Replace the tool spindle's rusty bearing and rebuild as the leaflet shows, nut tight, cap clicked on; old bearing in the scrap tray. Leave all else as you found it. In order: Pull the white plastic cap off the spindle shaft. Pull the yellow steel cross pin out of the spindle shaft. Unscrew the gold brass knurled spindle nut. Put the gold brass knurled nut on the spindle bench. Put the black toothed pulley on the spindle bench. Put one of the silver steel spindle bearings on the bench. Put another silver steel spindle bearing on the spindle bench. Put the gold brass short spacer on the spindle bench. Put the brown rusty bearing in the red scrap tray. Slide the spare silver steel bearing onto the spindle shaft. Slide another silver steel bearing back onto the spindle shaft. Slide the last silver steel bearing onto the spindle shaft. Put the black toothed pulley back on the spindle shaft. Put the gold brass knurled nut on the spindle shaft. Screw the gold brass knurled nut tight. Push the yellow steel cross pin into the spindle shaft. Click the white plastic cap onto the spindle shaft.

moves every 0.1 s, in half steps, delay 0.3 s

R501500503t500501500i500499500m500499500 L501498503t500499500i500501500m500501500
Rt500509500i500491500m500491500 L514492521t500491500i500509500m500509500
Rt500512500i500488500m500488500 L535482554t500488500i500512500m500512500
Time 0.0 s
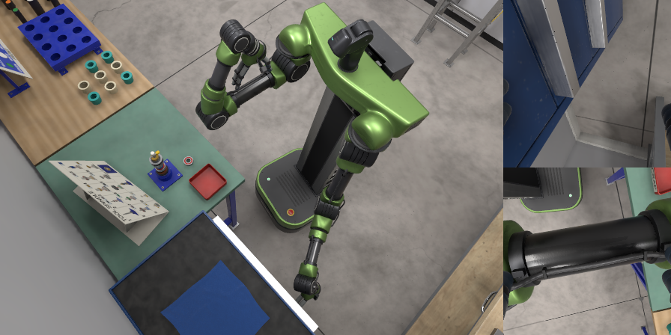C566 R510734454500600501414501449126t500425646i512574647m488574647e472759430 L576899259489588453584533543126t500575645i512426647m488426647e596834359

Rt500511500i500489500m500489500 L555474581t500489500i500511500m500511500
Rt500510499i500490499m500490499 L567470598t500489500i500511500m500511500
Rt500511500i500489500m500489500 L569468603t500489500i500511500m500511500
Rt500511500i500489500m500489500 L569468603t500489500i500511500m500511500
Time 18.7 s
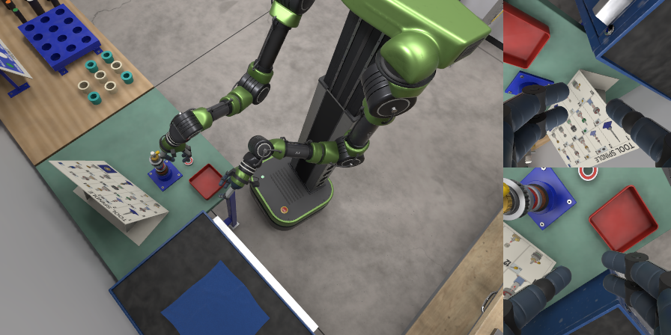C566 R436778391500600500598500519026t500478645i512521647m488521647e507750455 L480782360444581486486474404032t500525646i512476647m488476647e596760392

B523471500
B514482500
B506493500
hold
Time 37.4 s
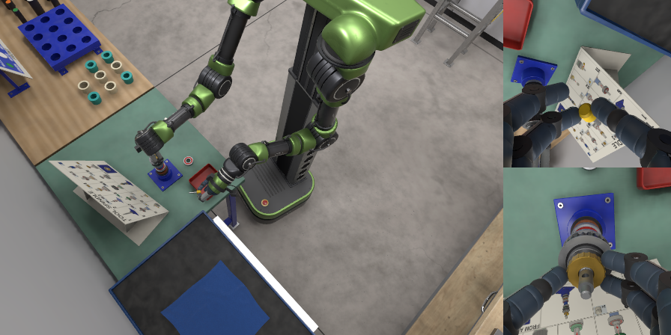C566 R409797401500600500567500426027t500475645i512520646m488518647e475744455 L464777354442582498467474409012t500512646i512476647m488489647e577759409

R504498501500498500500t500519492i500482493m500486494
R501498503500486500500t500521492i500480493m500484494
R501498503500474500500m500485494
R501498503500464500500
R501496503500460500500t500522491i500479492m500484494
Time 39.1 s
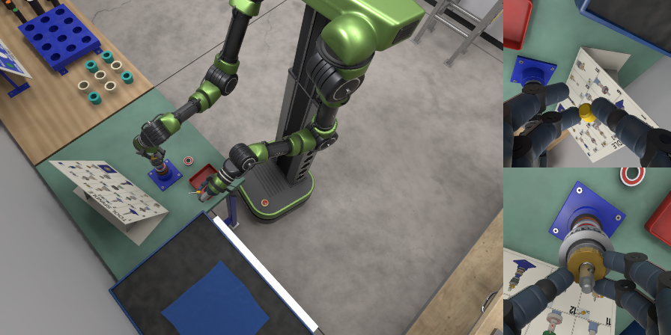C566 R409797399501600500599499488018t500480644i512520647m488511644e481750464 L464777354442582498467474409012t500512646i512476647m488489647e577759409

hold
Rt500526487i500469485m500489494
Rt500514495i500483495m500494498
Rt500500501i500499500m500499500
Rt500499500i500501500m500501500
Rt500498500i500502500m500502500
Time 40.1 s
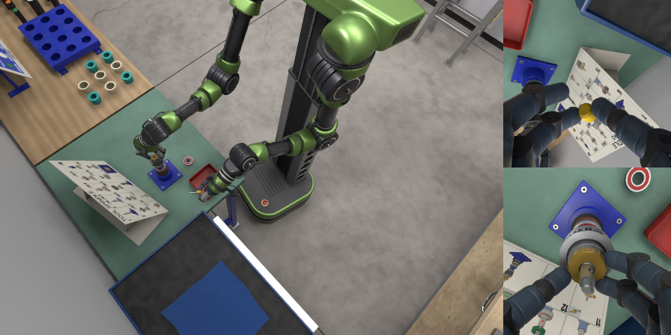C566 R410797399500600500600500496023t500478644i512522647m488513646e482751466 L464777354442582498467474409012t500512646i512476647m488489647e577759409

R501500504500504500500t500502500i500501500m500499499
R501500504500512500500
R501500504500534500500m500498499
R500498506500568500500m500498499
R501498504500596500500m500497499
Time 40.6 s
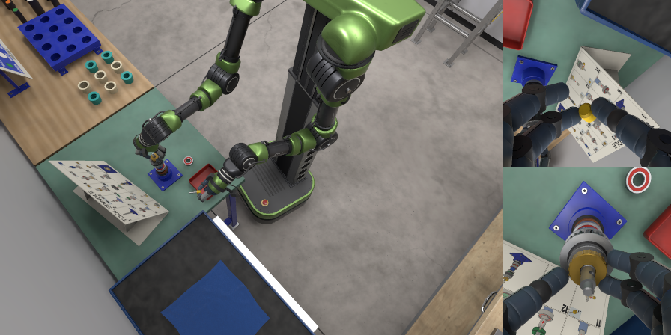C566 R409797400500600500600500496028t500476644i512525647m488517645e482751466 L464777354442582498467474409012t500512646i512476647m488489647e577759409

R501498504500614500500
R501498503500620500500t500502500
R501498504501622498500t500502499m500495498
R503498505503602499500t500503499
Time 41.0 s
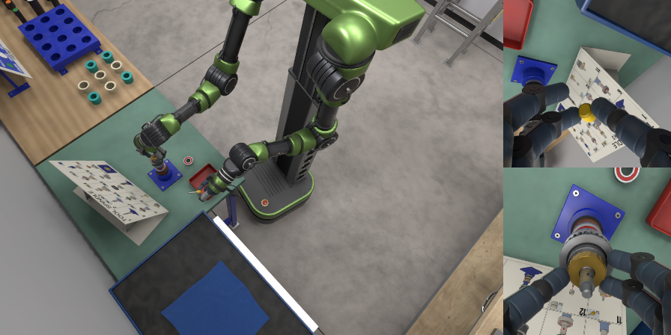C566 R410797400500600500594500466028t500477644i512526647m488517645e480749462 L464777354442582498467474409012t500512646i512476647m488489647e577759409

R503496505502564501500
R503496505502530501500t500504499m500495499
hold
hold
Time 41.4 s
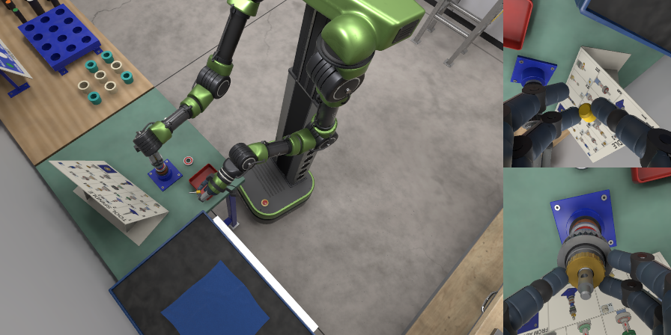C566 R409798400500600499554499416028t500476644i512526647m488517644e473742454 L464777354443582498467474409012t500512646i512476647m488489647e577759409

Rt500504499m500494498
Rt500498501i500495500m500501501
Rt500497502i500494500m500503502
hold
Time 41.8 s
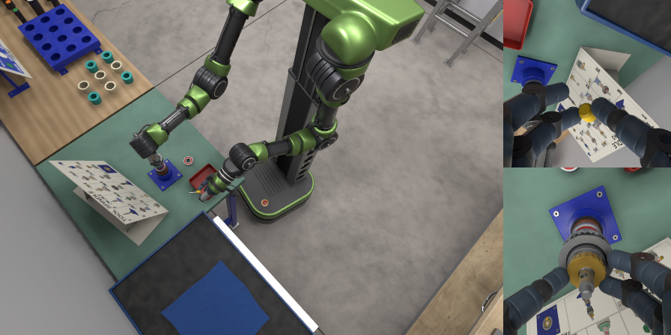C566 R409797401500600500542500409028t500477644i512526647m488517645e471740452 L464777354442582498467474409012t500512646i512476647m488489647e577759409

Rt500498501i500494500
R501498503500500500500i500494500m500501500
Ri500494500
Rt500512496i500491496m500491497
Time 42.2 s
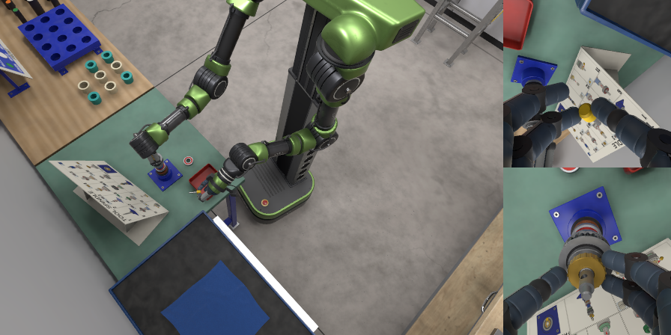C566 R410797401500600500542500409029t500474646i512521647m488519647e471740452 L464777354442582498467474409012t500512646i512476647m488489647e577759409

Rt500524490i500482492m500481493
Rt500532484i500475487m500475489
Rt500525490i500479491m500481493
R501496503500496500500t500520493i500482493m500485495
R502496501500480500500t500519493m500485494
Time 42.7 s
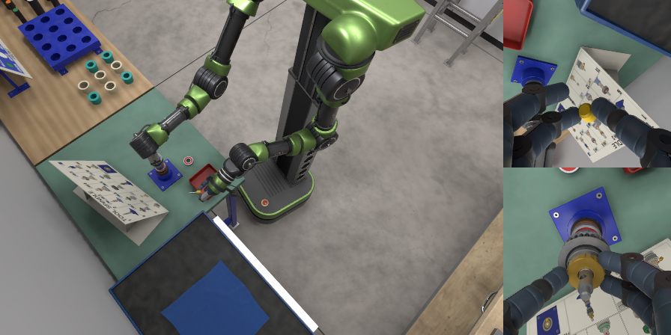C566 R410797401500600500542500409023t500477644i512518647m488517646e471740452 L464777354442582498467474409012t500512646i512476647m488489647e577759409

R502498501500458500500
R500498500500424500500t500521492i500481492m500483494
R501498503499394502500t500524490i500478491m500482493
R501498503499372502500t500527488i500476489m500481492
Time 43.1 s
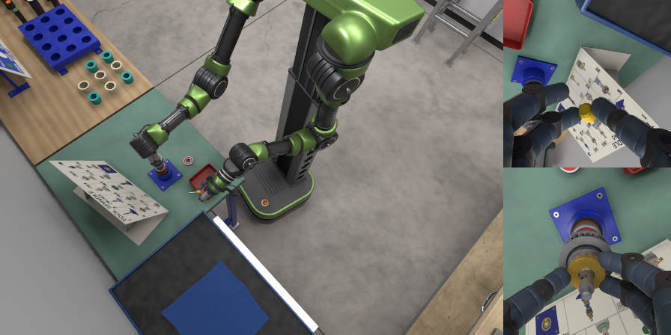C566 R410797401500600500545500410022t500478644i512518647m488516646e472740452 L464777354442582498467474409012t500512646i512476647m488489647e577759409

R503496503499362502500t500528487i500474488
R504498506501360503500i500472487
R504496508501358504500i500470486m500488494
R504496514501358504500i500472488m500491495
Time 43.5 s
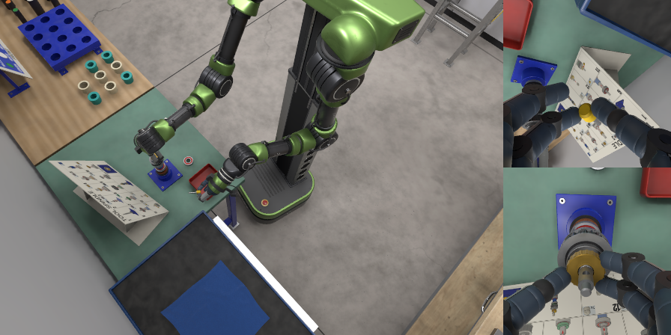C566 R409797400501600499582499443020t500479644i512519647m488512645e477746458 L464777354442582498467474409012t500512646i512476647m488489647e577759409

R502496513499366504500t500527487i500468486m500496499
R498498514499402504500t500524489i500468486m500495498
Rt500519492i500465484
R495506509 L497500503
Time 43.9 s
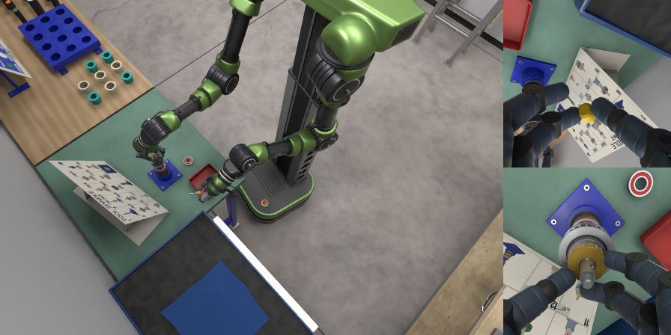C566 R410797398502600500598498518010t500483642i512522647m488499639e482751467 L464777353442582498467474409012t500512646i512476647m488489647e577759409

hold
Rt500520491i500464483m500496498
hold
Rt500510496i500480493m500498499
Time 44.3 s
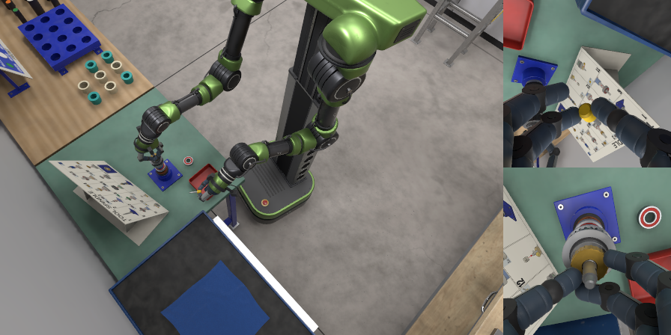C566 R410796399500600500583500556005t500487641i512522648m488496638e483753471 L464777354442582498467474409012t500512646i512476647m488489647e577759409

Rt500500499i500499500m500501500
Rt500498500i500501500m500502500
Rt500497500i500502500m500503500
Rt500495501i500502499m500504500
Rt500487503i500505499m500515504
Rt500480505i500507499m500524507
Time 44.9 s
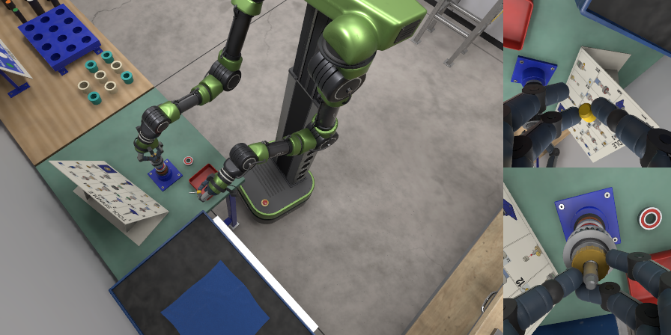C566 R410796399500600500582500557006t500488640i512525648m488497639e483753471 L464777354442582498467474409012t500512646i512476647m488489647e576759409

Rt500478505i500504499m500529508
Rt500490503i500500499m500533509
Rt500500501m500535508
R506508506501504498500m500535507
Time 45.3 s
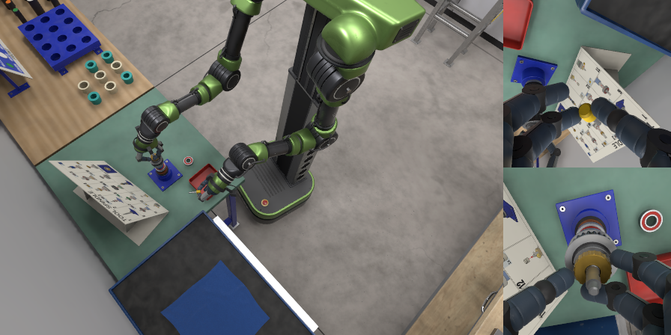C566 R409796400500600500582500557022t500477643i512529648m488503638e483753471 L464777354442582498467474409012t500512646i512476647m488489647e576759409

R506510506501512498500m500535506
R506514506501532498500m500534506
R508514507501562498500m500527504
R503500503500588500500m500493500
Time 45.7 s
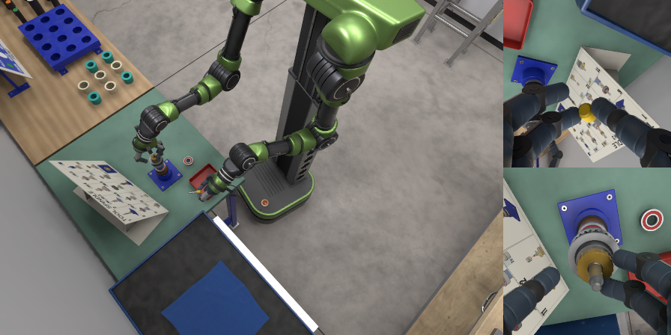C566 R409795399499600499582501557039t500469646i512530647m488519642e482753471 L464777354442582498467474409012t500512646i512476647m488489647e576759409

R502498501500604500500m500482499
R502498501502610501500m500481499
R502498501502612501500m500489499
R499496502501612503500
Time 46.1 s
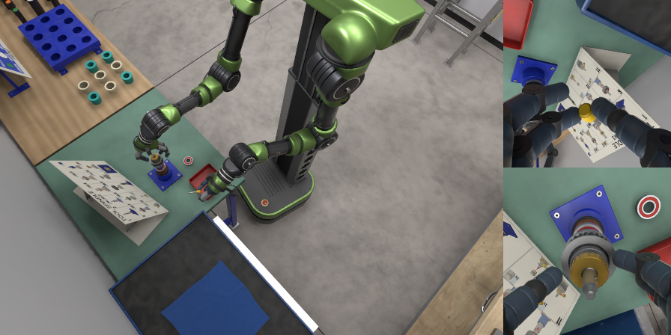C566 R409797400501600500595499532052t500470646i512530647m488549648e483753470 L464777354443582498467474409012t500512646i512476647m488489647e576759409

R499496502499612502500
R499496502501592503500
R501498503502558501500m500499500
R501498503502528501500
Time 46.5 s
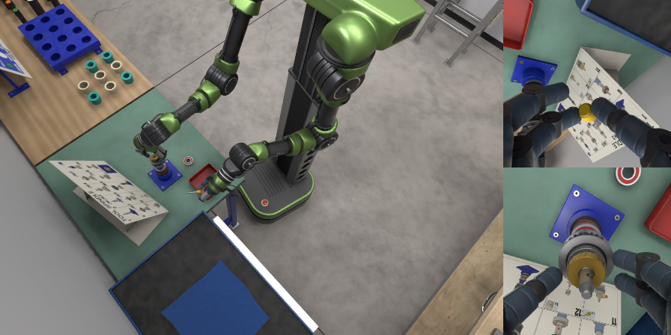C566 R410797400501600500595499470043t500470646i512530647m488530647e480749462 L464777354442582498467474409012t500512646i512476647m488489647e577759409

hold
hold
hold
Rt500504500i500496500m500495500
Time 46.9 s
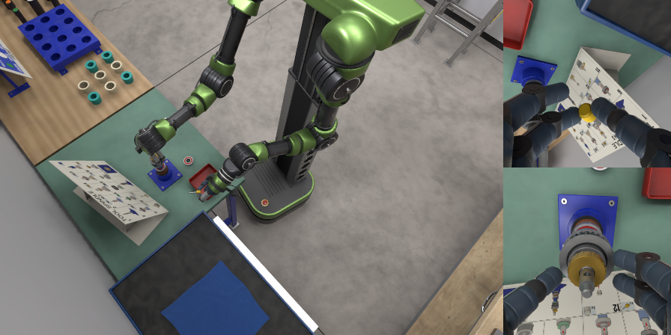C566 R409797401500600500576500435043t500470646i512530647m488529647e476745457 L464777354442582498467474409012t500512646i512476647m488489647e577759409

Rt500505500i500495500
Rt500505500i500495500m500495500
Rt500505500i500495500m500495500
Rt500505500i500495500m500495500
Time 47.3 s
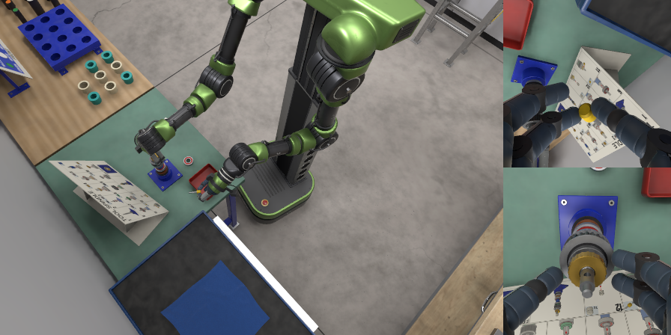C566 R409797401500600500575500434039t500471646i512528647m488527647e476745457 L464777354442582498467474409012t500512646i512476647m488489647e577759409

Rt500505500i500495500m500495500
Rt500501500i500495500m500495500
Ri500495500m500495500
Ri500500499m500494500
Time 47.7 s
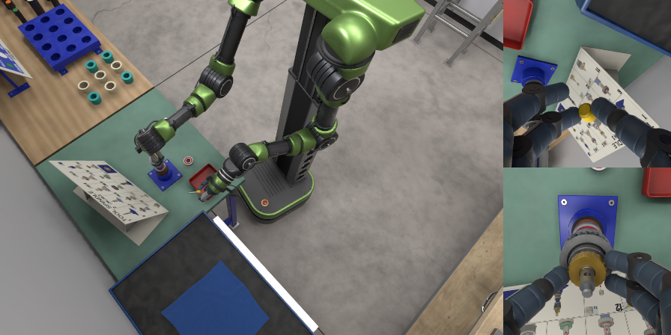C566 R409797401500600500575500434028t500477646i512522647m488522647e476745457 L464777354442582498467474409012t500512646i512476647m488489647e577759409

Rt500508497i500495498m500495498
Rt500522491i500485494m500486494
Rt500529487i500479492m500482491
Rt500527488m500482492
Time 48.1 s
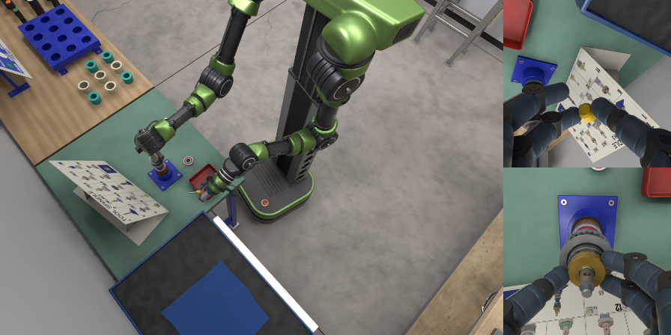C566 R409797400500600500575500434026t500476646i512520647m488518647e476745457 L464777354442582498467474409012t500512646i512476647m488489647e577759409

Rt500525489
R504498501500498500500t500526488i500479492m500480492
R504498501500486500500t500529485i500476490m500478490
R504498501500472500500t500532483i500474489m500475489
R504498501500462500500t500534482i500472488m500474488
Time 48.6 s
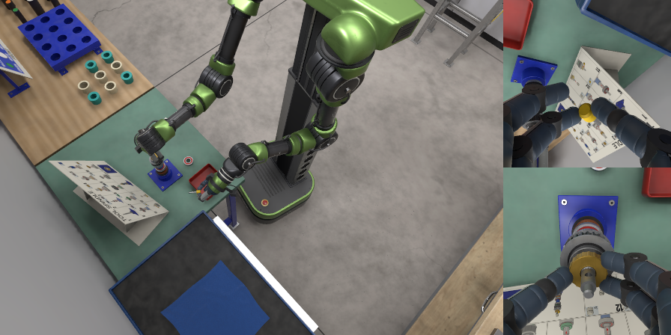C566 R409797401500600500575500434022t500480645i512519646m488517646e476745457 L464777354443582498467474409012t500512646i512476647m488489647e577759409

R504496501500458500500m500475488
R503496503500456500500t500533482i500471487
R503498503499456502500
R504498506499456502500m500479489
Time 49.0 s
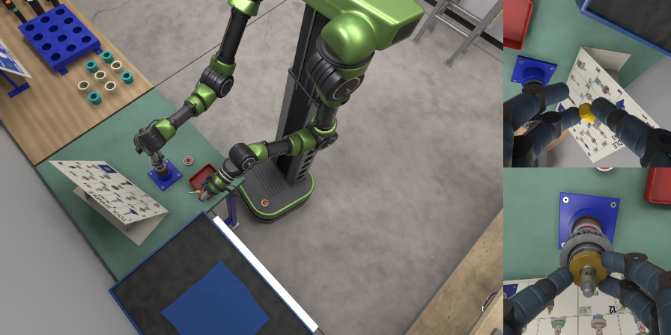C566 R409797400500600500582500443020t500480644i512520646m488515646e477746458 L464777354443582498467474409012t500512646i512476647m488489647e577759409

R504498506499456502500
R504498506500454500500
R504498508500452500500
R502496507500446500500
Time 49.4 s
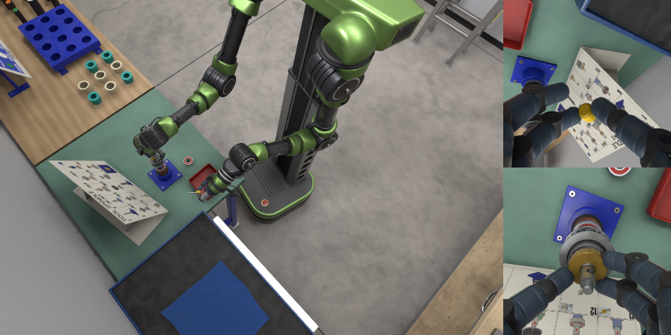C566 R409797400500600500593500464019t500480644i512521646m488513645e479748461 L464777354442582498467474409012t500512646i512476647m488489647e577759409

R502496507499442502500i500469486m500480491
R502496507499454502500
hold
hold
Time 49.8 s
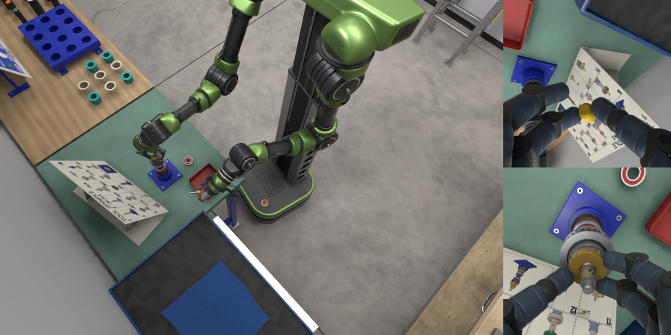C566 R409797400501600500599499488019t500481644i512521646m488513645e481750464 L464777354442582498467474409012t500512646i512476647m488489647e577759409

hold
hold
hold
Rt500517493i500483494m500489495
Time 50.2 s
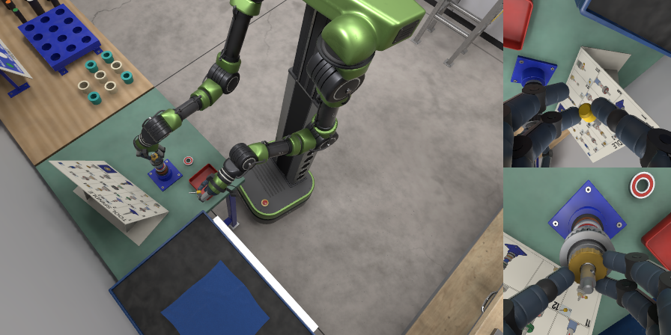C566 R410797399500600500600500507019t500481644i512521646m488513645e482751467 L464777354442582498467474409012t500512646i512476647m488489647e577759409

Rt500501500i500499500m500499500
Rt500499500i500501500m500501500
Rt500498500i500502500m500502500
Rt500497500i500503500m500503500
Rt500497500i500503500
Ri500503500m500503500
Rt500500499i500501500m500502499
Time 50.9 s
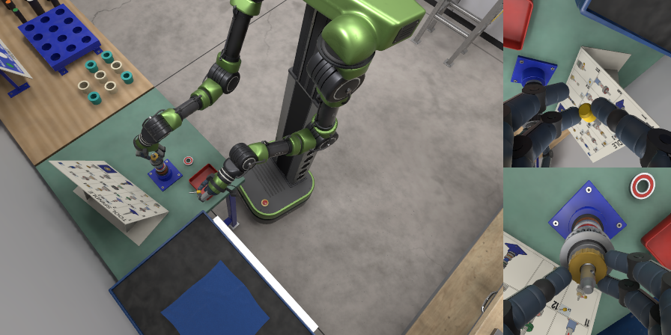C566 R410797400500600500600500508025t500478644i512523647m488516646e482751467 L464777354442582498467474409012t500512646i512476647m488489647e577759409

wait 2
R501500503500504500500t500501500
R501500503500512500500
R501498503500536500500m500499500
R501500503501574498500
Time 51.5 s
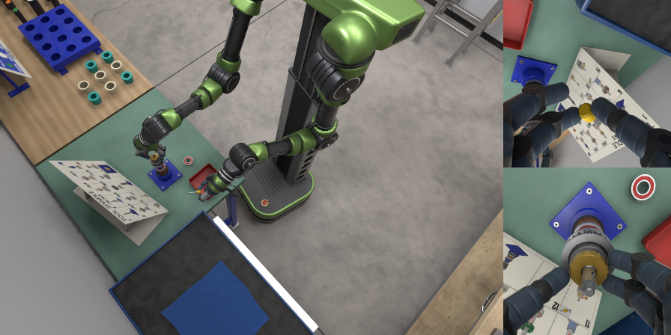C566 R409797400500600500600500508029t500477644i512526647m488520646e482751467 L464777354442582498467474409012t500512646i512476647m488489647e577759409

R501498503500606500500m500498499
R501498503500626500500m500498500
R501498503500634500500m500499500
R501498503502636501500
